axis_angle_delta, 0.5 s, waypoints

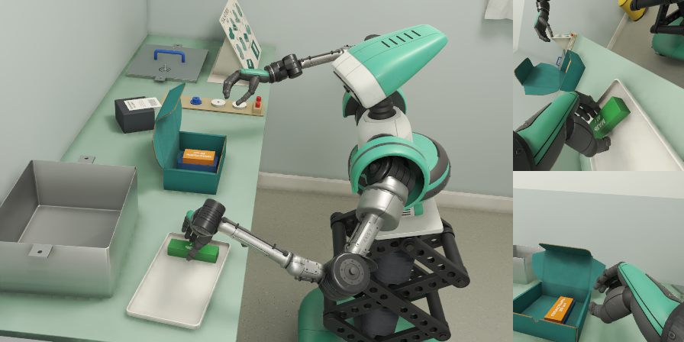R 525 -232 1008, 44 55 -71, 88 -13 45, 25, tips 14 27 124, 21 67 125, 5 67 126, -12 68 122, -28 69 109. L 558 335 852, 38 -5 -92, 10 100 -1, 46, tips 15 -16 124, 21 -77 125, 4 -78 126, -12 -79 121, -27 -81 109. Base. Camera 387 1486 1814, 2 -85 -53, -99 -7 7

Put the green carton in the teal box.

right position: 0.0 0.0 0.0; rotation: 0.48 -0.81 0.35 0.1; gripper: 2.6; thumb: 0.0 0.0 0.0; index: 0.0 0.1 0.0; middle: 0.0 0.0 0.0; ring: 0.0 0.0 0.0; little: 0.0 -0.1 0.0
left position: 0.1 0.5 -0.9; rotation: 0.36 -0.82 0.46 0.1; gripper: 4.4; thumb: 0.0 -0.2 0.0; index: 0.0 0.3 0.0; middle: 0.0 0.3 0.0; ring: 0.0 0.3 0.0; little: -0.1 0.3 0.0
base: 0.0 0.0 0.0
